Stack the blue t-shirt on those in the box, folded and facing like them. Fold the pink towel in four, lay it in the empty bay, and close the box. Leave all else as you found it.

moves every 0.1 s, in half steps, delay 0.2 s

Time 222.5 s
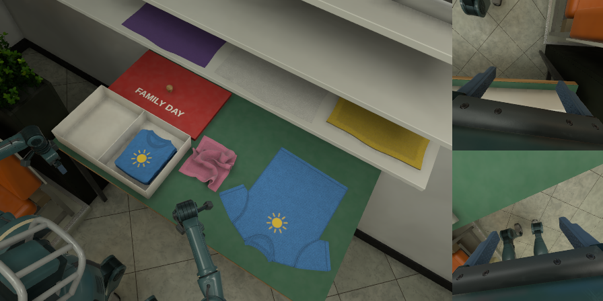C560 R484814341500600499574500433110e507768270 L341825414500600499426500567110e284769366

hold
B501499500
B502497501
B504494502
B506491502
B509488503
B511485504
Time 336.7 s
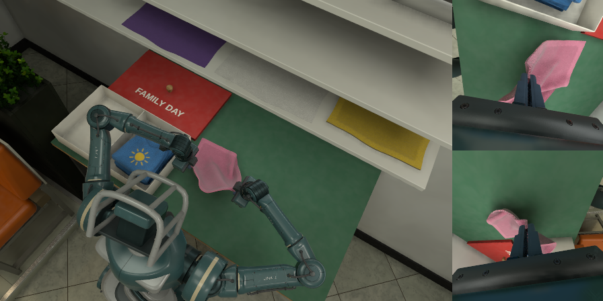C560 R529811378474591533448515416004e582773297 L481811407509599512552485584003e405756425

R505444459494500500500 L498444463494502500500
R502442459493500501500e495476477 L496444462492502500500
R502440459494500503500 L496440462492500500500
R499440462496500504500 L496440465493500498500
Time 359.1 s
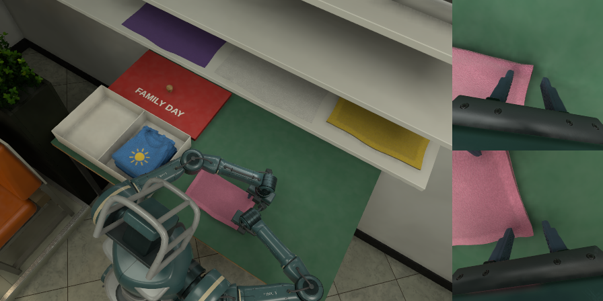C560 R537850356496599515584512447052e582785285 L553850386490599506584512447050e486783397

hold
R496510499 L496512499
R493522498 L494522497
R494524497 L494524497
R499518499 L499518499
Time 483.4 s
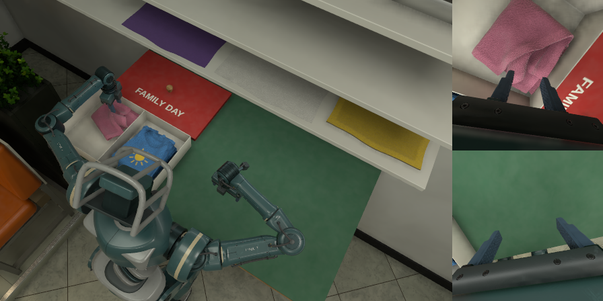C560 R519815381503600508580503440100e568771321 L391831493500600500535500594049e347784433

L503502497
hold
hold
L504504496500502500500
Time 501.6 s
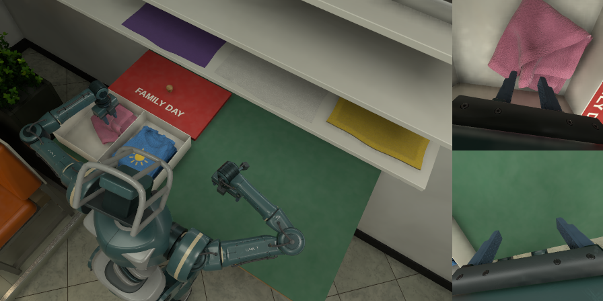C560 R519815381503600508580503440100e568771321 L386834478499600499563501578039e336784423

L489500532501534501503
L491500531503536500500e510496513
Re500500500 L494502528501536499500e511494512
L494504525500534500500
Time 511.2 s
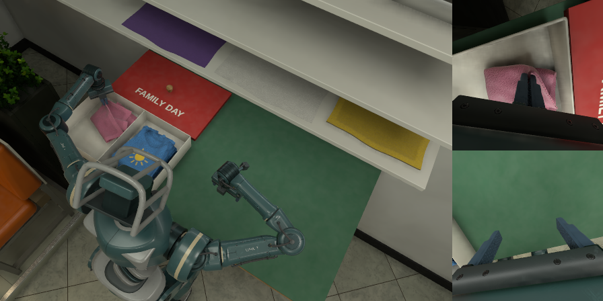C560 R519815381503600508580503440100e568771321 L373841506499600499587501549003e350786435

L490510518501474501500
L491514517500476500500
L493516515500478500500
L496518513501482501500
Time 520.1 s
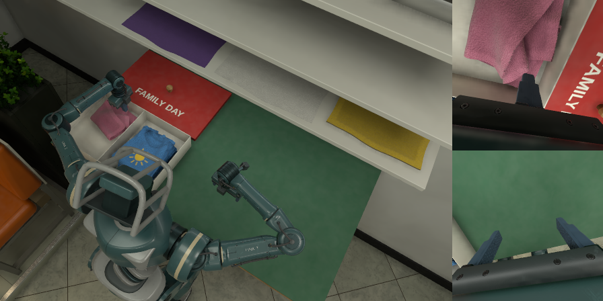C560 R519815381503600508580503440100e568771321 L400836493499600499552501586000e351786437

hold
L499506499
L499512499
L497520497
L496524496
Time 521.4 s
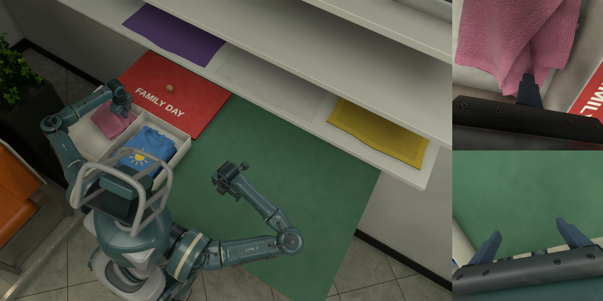C560 R519815381503600508580503440100e568771321 L399847490499600499552501586000e349788435

L496504473
L496502473
L495502474
L495502474
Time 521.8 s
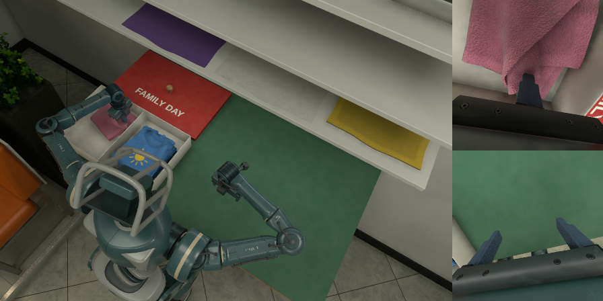C560 R519815381503600508580503440100e568771321 L398848484499600499552501586000e346788432

L495502477
L495502480
L497502486
L499502490
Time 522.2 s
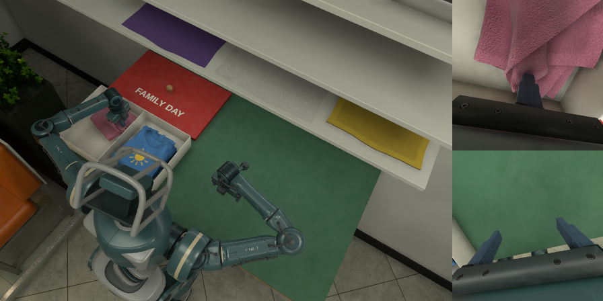C560 R519815381503600508580503440100e568771321 L397848479499600499552501586000e342788429

hold
L499500499
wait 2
L500488503500504500500
L500476503500508500510
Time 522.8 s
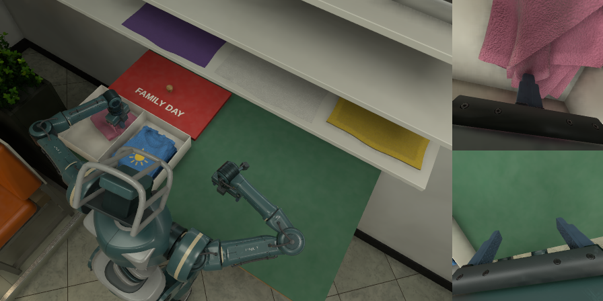C560 R519815381503600508580503440100e568771321 L396848477499600499552501586000e341787428

L501464507500512500507
L500456511500516500506
L501462516500524500500
L503474517500530500507
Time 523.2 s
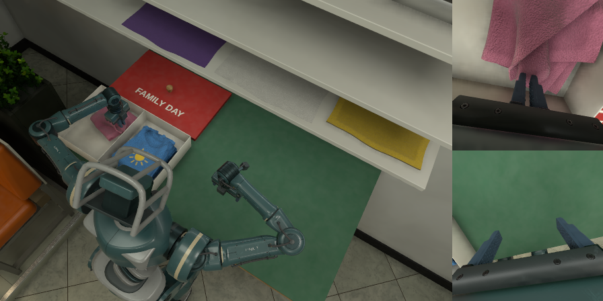C560 R519815381503600508580503440100e568771321 L396844478499600499556501583006e341787428

L504484521500534500500
L501488524500536500506e512494513
L501490527500534500500e512492513
L504490527500534500505
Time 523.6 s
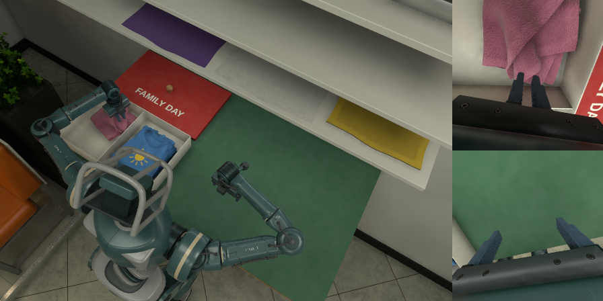C560 R519815381503600508580503440100e568771321 L397837482499600499572501569015e343786430

L504494527500534500500
L504494527500536500505
L502496526500536500500
L501498524500536500503
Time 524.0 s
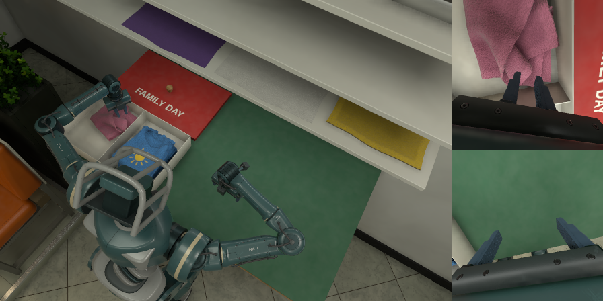C560 R519815381503600508580503440100e568771321 L397835487500600499587501548026e347785433

L501500521501534501500
L502500520501534501503
L501502518500534500500
L500504520500536500503
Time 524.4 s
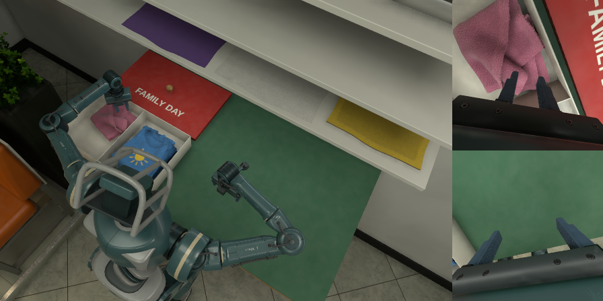C560 R519815381503600508580503440100e568771321 L397835492499600499597501524034e350786436

L501506518500536500500
L503506517500536500503
L501508516500534500500
L503510514501534499500
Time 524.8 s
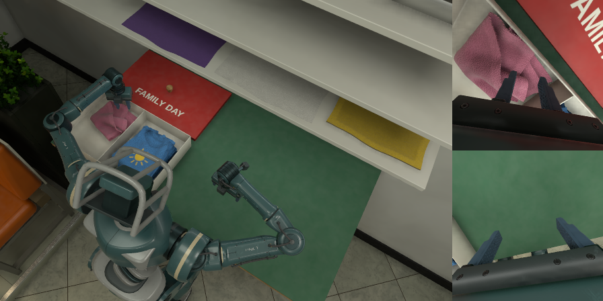C560 R519815381503600508580503440100e568771321 L398836497499600499600501497040e353786438

L500512511500536500500
L500514508500534500500
L501522504500524500500
L500526500500512500500
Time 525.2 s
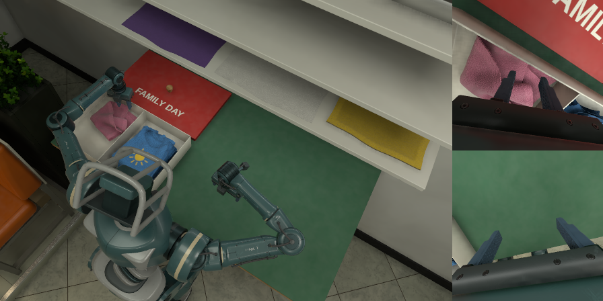C560 R519815381503600508580503440100e568771321 L398838500499600499596501471043e355787439

L499524499500504500500
L500518500
hold
hold
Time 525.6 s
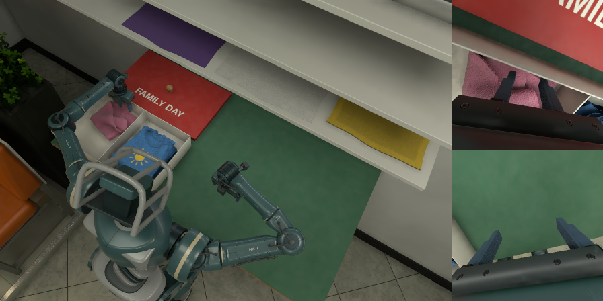C560 R519815381503600508580503440100e568771321 L398842500499600499592500460043e355788439

hold
L500500500
L500502500
L501514499e499498499
L504524499
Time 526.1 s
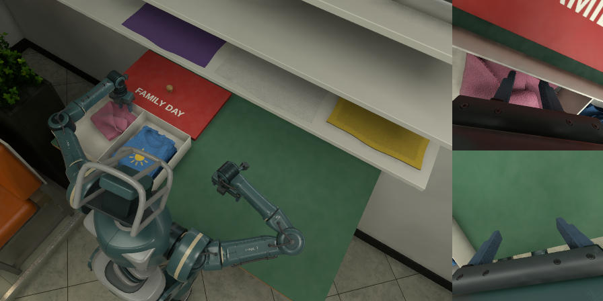C560 R519815381503600508580503440100e568771321 L398844500499600499592500460043e356789439

L504530499
L501530499
L499522499
L500516500
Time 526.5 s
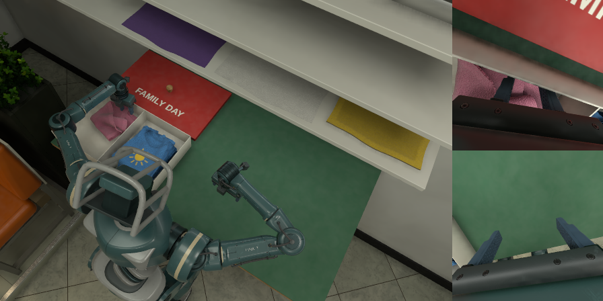C560 R519815381503600508580503440100e568771321 L399849500499600499592500461043e356789439

L500508500
hold
hold
L499500501500500500493
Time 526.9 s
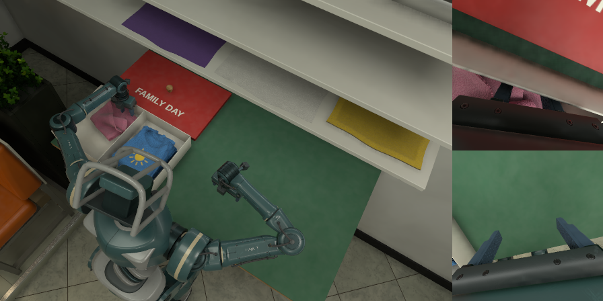C560 R519815381503600508580503440100e568771321 L399852500499600499592500461043e356790439

L496500501500500500486
L494500503
L494500503500500500489
L496502501
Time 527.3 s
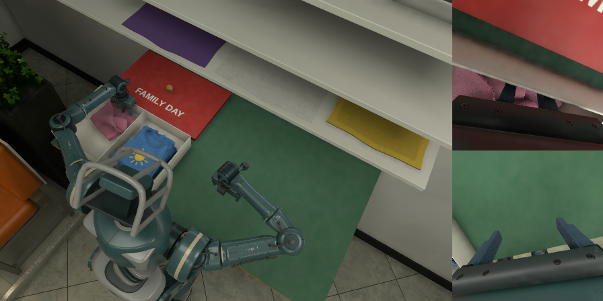C560 R519815381503600508580503440100e568771321 L398851500499600500592501461029e356790439

L496502501500500500492
L496500501
L496500501500500500495
L494500503
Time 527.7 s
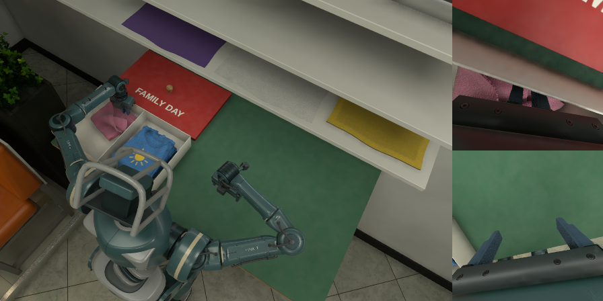C560 R519815381503600508580503440100e568771321 L397852500499600500592501461014e356790439

L494500503500500500495
L494502503
L496502501
L497504500
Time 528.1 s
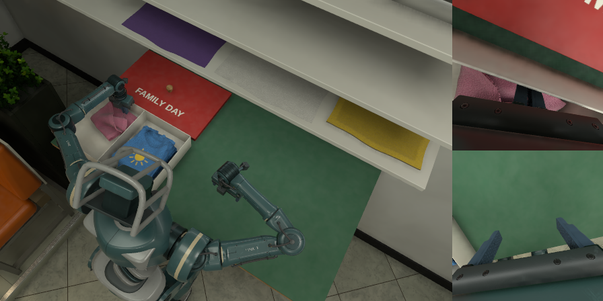C560 R519815381503600508580503440100e568771321 L396851501499600500592501461003e355790439

hold
L500506500500500500490
hold
hold
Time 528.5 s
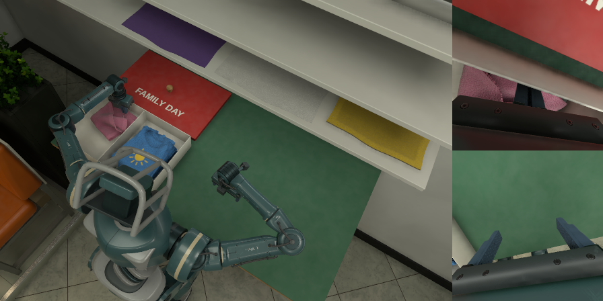C560 R519815381503600508580503440100e568771321 L395851501499600500592500461003e355790439

L499494499499498501500
L496482499499496501500
L494466497500492500500
L493452496501488499500
L492448494500486500500
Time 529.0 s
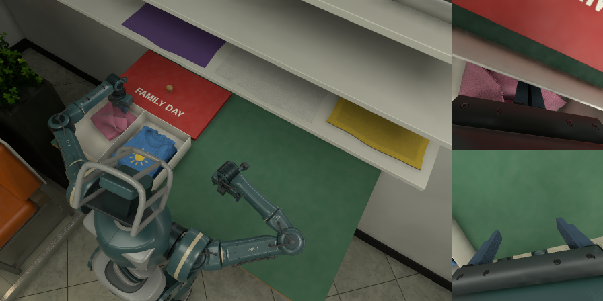C560 R519815381503600508580503440100e568771321 L395849501499600499592501462003e355790438

L490448493499486499500
L492450491499482499500
L490450490499478496500
L489450488499476496500
